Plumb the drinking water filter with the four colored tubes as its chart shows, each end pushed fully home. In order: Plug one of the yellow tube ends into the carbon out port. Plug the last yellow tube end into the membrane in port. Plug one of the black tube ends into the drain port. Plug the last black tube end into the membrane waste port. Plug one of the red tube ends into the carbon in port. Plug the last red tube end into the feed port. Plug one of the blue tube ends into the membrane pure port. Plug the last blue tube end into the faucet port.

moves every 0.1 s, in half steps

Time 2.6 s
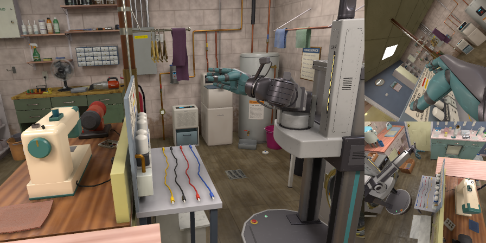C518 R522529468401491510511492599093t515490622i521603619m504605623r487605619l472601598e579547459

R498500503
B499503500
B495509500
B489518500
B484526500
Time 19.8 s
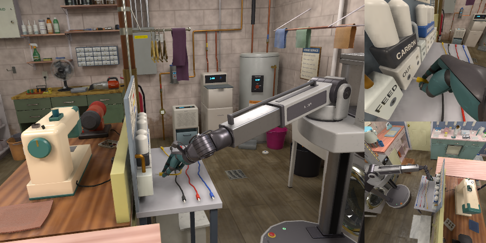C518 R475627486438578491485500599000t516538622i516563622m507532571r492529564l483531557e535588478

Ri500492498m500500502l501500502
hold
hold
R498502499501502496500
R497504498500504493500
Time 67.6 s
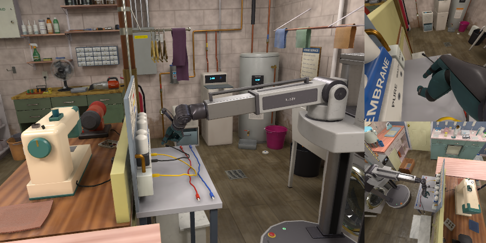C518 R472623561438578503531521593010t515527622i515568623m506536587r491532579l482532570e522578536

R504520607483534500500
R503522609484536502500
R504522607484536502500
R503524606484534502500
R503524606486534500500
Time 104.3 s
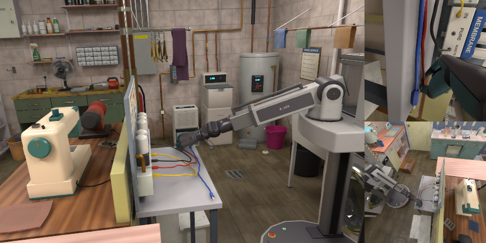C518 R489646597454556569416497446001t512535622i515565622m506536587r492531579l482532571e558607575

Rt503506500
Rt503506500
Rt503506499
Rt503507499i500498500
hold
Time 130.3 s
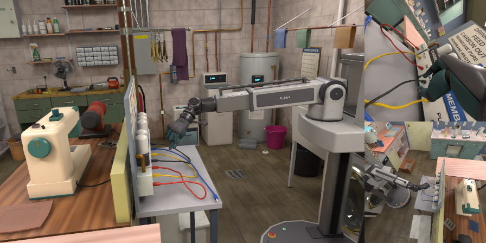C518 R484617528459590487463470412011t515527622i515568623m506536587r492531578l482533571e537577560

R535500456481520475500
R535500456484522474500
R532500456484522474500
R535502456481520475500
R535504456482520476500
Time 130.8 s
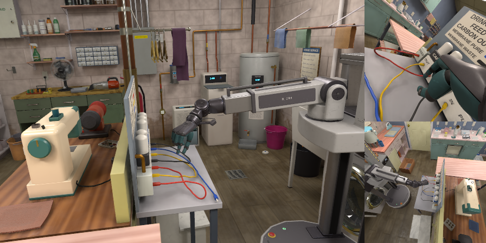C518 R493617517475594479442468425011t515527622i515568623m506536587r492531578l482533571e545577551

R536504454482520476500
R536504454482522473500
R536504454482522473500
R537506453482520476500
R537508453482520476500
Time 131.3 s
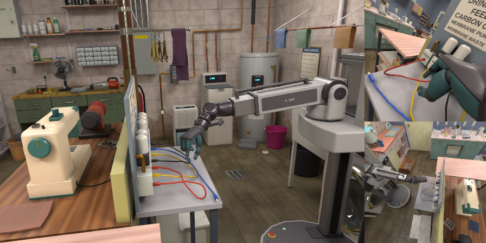C518 R504619502493593465420473446011t515527622i515568623m506536587r492531578l482533571e553578541

R540508452482522473500
R539508454482522473500
R539508454482520476500
R538508451482520476500
R539508454484522474500
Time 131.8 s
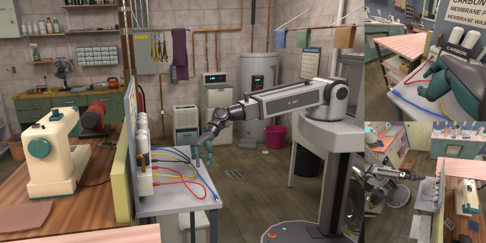C518 R516621488505586450407486466011t515527622i515568623m506536587r492531578l482533571e562580532

R538512455482522473500
R529526464482520476500
R520544477484518477500
R510560490489512485500
R503570499496506492500
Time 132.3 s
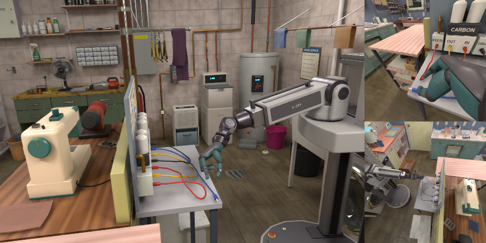C518 R523628479512577437401502483011t515527622i515568623m506536587r492531578l482533571e567588526

R501558503
R501538503
R501518503500500500500
R498506503
hold
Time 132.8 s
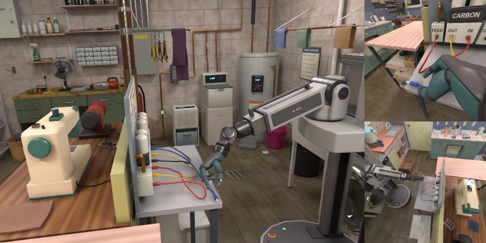C518 R523639479513576436401503485011t515527622i515568623m506536587r492531578l482533571e567596526

hold
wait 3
R499498502
hold
hold
hold
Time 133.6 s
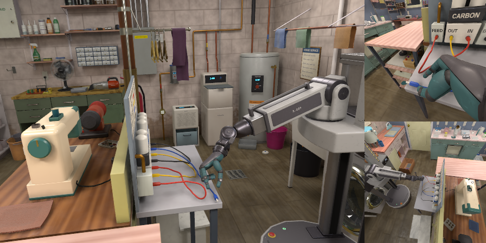C518 R523639479513576436401503485011t515527622i515568623m506536587r492531578l482533571e567595526

R500508493499500502500t500503500i500497500
R503518485499500504500t500503499i500495499l501500500
R505524479500500507500t501509498i502489498m500499497r500499497l501499498
R506524477498500506500t500501500i500499500m500500501r499500500l501500500
R505522479498500506500t500502500i500499500m499500500r500500499
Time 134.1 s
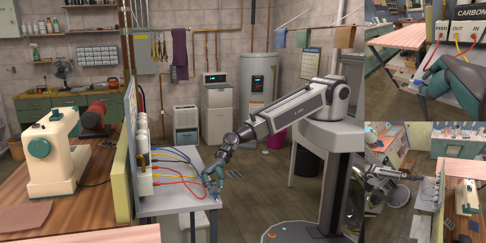C518 R524644474509576435401499485002t516532621i516562622m506536586r491531577l482532570e569600523

R502520482498500506500t501506498i501495499m500499497r500500497l501500498
R501512491t501514495i502486496m500498496r500499496l501499496
Rt498497502i499504501m500501501r500500501l500500501
Rt498494503i499507501
Rt498497502i499504501m500501503r500501502
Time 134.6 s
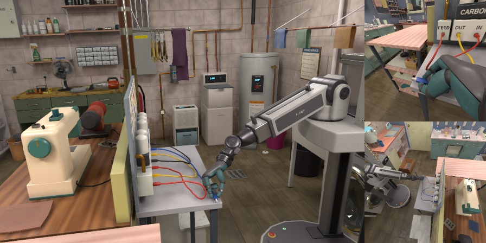C518 R525645472507576435401496485000t517535621i515564623m506536586r492531578l482532570e570602521

R498504499t499506498i501492498m500499498r500500497l501500499
Rt499513495i502484496m500498496r500499496l502499496
Rt499514495i502485496m500498496r500499496
Rm501498496r500499496l502499496
Rt499512496m501499496r500499496l501499496
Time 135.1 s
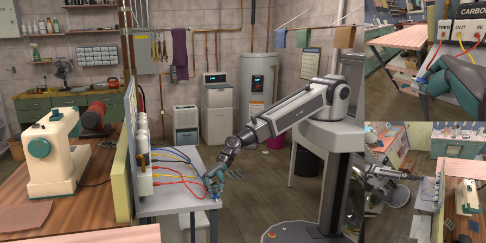C518 R525646472507576435401496484000t518538620i516560622m507534581r492530573l483531565e570603521

Ri502487496m500499496r500499496l501499496
Rt499512495m500499496r500499496l501500496
Rm500499496r500499496
Rm500499496r500499496l500500498
Rm500499496r500499496l500500498
Rm500499496r500500496
hold
Rm500500497r500500497l500501499
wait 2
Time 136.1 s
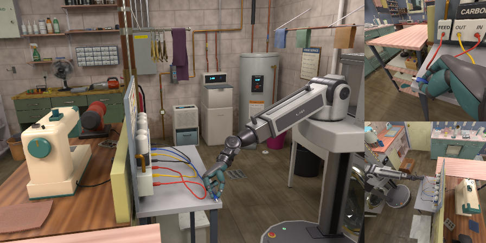C518 R525646472507576435401496484000t518538620i516560622m507532570r492529564l483531556e570603520

Rr499501498
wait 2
R496496509
R495488518
R493476529t500510497i502489497
R492468533t500505499i501494499
R494472530t500504499i501496499l501500501
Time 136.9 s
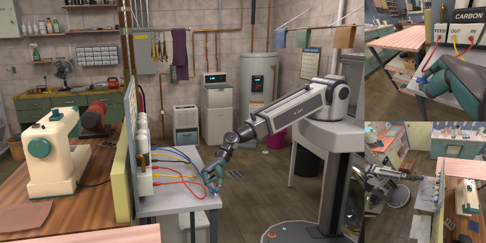C518 R524641477507576435401496485000t517537621i516561622m507532570r492529564l483531556e570599525

R494480523m500501501l501500502
R497488512t501507498i501493498m500501502r500501500
R497496505
hold
hold
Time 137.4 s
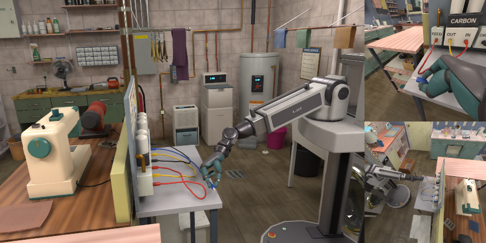C518 R523638480507576435401496484000t517537621i516561622m507533572r492530565l483531557e570597527

R493492510500504500500
R485482521500510500500
R475470536500518500500
R466462550500524500500
R456460564500530500500
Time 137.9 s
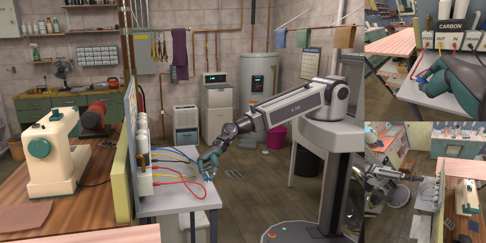C518 R518632487500576435400496496000t517537621i516561622m507533572r492530565l483531557e570592530

R450464577501536498500t501509497i501492498
R445466584501538498500t501510497i501490498m500500499r500500498
R443470587501538498500t501512496i502489498l501500500
R443472587500538500500t501513495i502486496m500500498
R445474588500538500500t501515494i502485496
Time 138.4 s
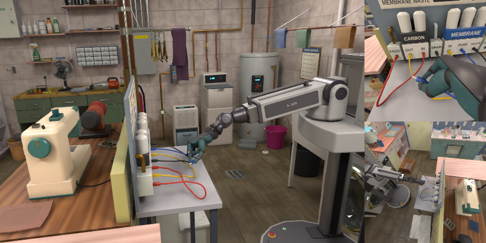C518 R504624509479576438404498529000t518538621i516561622m507533571r492529565l483531557e566584539

R446478589501538498500t501516493i502484495
R445482591501538498500
R447488592501540498500
R447492592501540498500
R449496593501538498500
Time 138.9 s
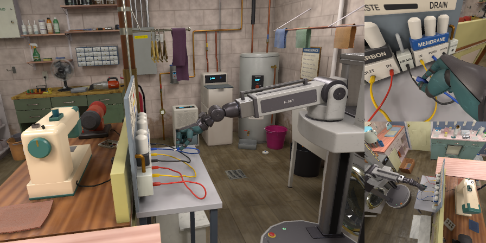C518 R491619531462576447418499557000t518538621i516561622m507533570r492529565l483531557e558580547

R450500594502538501500
R452504595503540499500
R452506595501540498500
R451508597501538498500
R449508596501538498500
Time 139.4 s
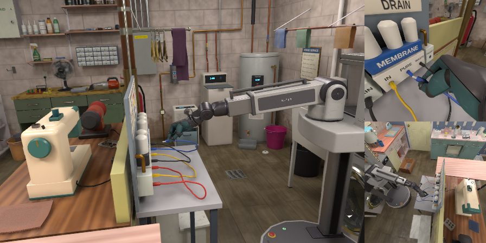C518 R477619559446576464445500583000t518538621i516561622m507533570r492529565l483531557e547581555

R450508594501538498500
R453510587503536499500
R458518573503532499500
R461524558501528498500
R467526545501524498500
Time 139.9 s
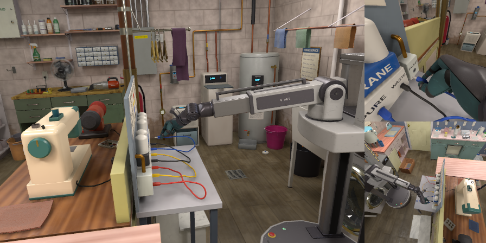C518 R465623580439577482472500596000t518538621i516561622m507533570r492529565l483531557e531584562

R471526539501520498500t500513495i502487497r499500498
R477524530500516500500t499508497i501492498
R481520524500514500500t499506498i501494499
R489510512m500500501r500500499l500500502
Rt499507497
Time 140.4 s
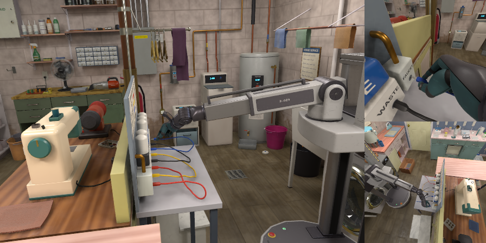C518 R460628588437577490485500599000t518537622i516561622m507533570r492529564l483531557e523588564

Rm500500502
hold
hold
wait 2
R500502500
hold
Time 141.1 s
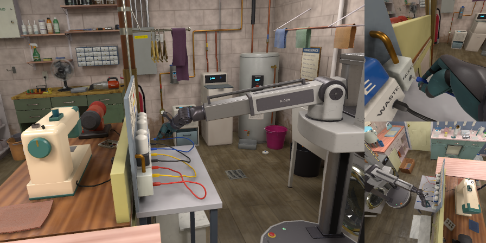C518 R460628588437577491485500599000t518537621i516561622m507533572r492529565l482531558e523588564

hold
hold
hold
R499500502500496500500
R497498501500492500500
R497498501500490500500
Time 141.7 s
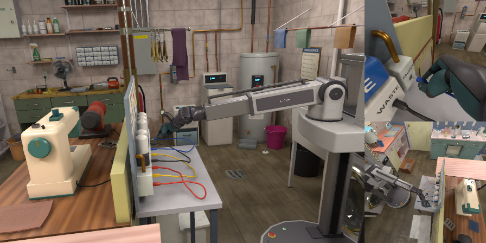C518 R460628588438577488482500598000t518537621i516561622m507533572r492529565l482531558e524588565

R494500501500492500500
R493500500500496500500
R488500499500498500500
R488500499
R487500501
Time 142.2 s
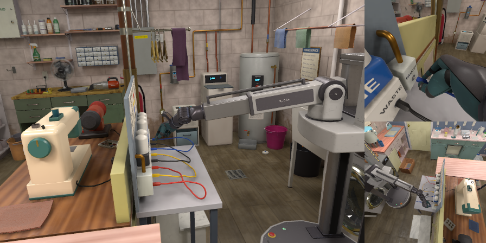C518 R457628587438577487479500598000t518537621i516561622m507533572r492529565l482531558e522588566

R490500500
R490502500t500509497i501493499
R493502500t501510496i501491498m500500499
Rt502512495i502490497l501500500
Rt502514495i502488497m500500498
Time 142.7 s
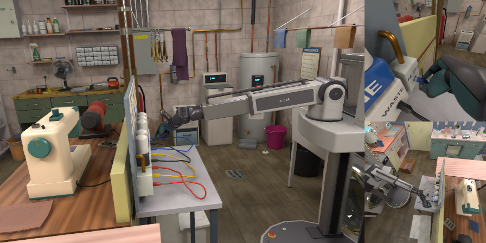C518 R456628588438577487479500598000t517538621i516561622m507533572r492529565l482531558e521588566

Rt502514494i502486496
Rt502515494i503484496r500500498l501500500
Ri503483495
Rt502518492i503480494
R498500499500504500500t504527485i505470488r499500499
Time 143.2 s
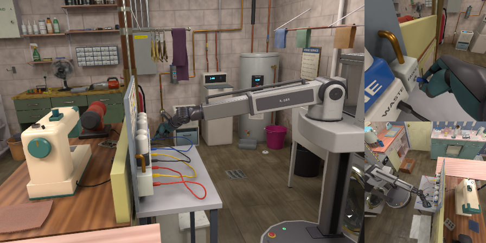C518 R456628588438577487479500598000t517539621i516561622m507533570r492529564l483531557e521588566

R497500498499506502500t503526486i505473489
R492502497499506502500t502518492i503482495l501500500
R489504495t502519491i503480494
R486504493t503522489i504476492
R484504492t504525487i505473490
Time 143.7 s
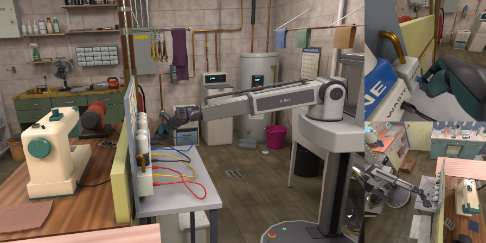C518 R455628587437577489483500599000t517539621i516561622m507533570r492529564l483531557e519588564

R482504490t504528485i505470488
R479504488t505529484i506468487
R481504489t505528484i506469487
R481506489t503526486i506467486
R480506491
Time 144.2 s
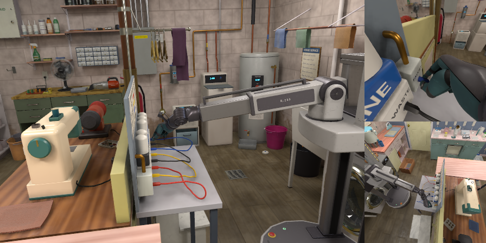C518 R453628586437577489483500599000t514542619i516563622m507533570r492529564l483531557e517589563

R485506494
R491504499
R499504502
R503502502
R505500503
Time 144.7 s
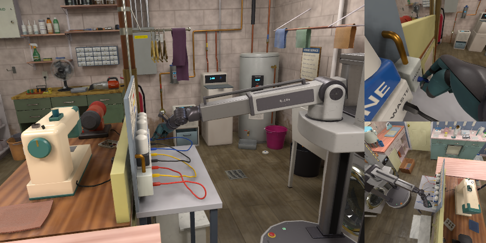C518 R454628586437577489483500598000t515541620i516563622m507533570r492529564l483531557e518588564

R503500502
R503500502
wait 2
R500500500t502521490i504475491r500500499
Rt500507497i501491498l501500500
R499500502t501500500i501500500r499500500l499500500
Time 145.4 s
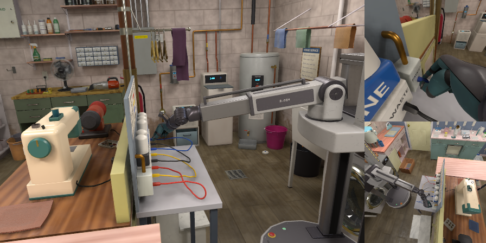C518 R454628586437577488482500598000t515540620i516563622m507533570r492529564l483530556e518588564

Rt501499500i501500500r499500500l500500501
Ri501500500r500500501l501500500
Rt500499500i500501500r501500500l501500500
Rt500498499i499502500
Rt500491500i499506500m500500504r500500503l500500503
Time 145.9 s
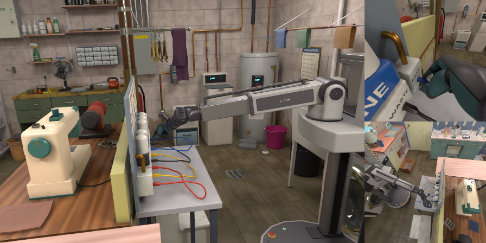C518 R454628587437577488482500598000t516537620i516566623m507533570r493529564l483530556e518588564

Rt499486501i499508501m500501506r499501507l500501508
Rt499489501i499505500m499502511r499501506l500500506
Rt500494501m499502507l500501509
R500498500t500501501i500496500m499503510r499502508l500502508
R504490501t500505500i500495500m500502506r500501506
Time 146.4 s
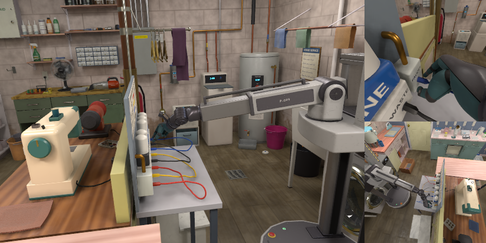C518 R454628587437577488482500598012t515526622i515570623m506536584r491531576l482531568e518588564

R512478503t501513497i501487498m500500502r500500501l501501502
R523460506t500500501i500499500m500500502r500500501l500501502
R533446505t500495501i500504500
R548438508t499489502i499511501
R561440510t500491500i500509500
